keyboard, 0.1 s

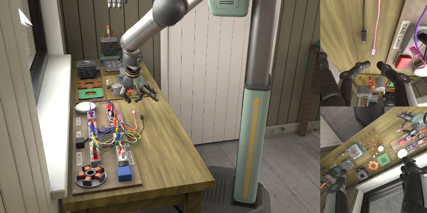R -189 232 1641, 0 100 0, -24 0 -97, 126, tips 0 -75 145, 23 74 147, 0 74 147, -23 74 147. L -125 610 1368, -7 94 33, -98 0 -20, 14, tips 0 17 145, 23 -102 129, 0 -15 146, -23 -103 129. Base. Camera 686, 0 43 90, 100 1 0

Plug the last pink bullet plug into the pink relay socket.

L> x1
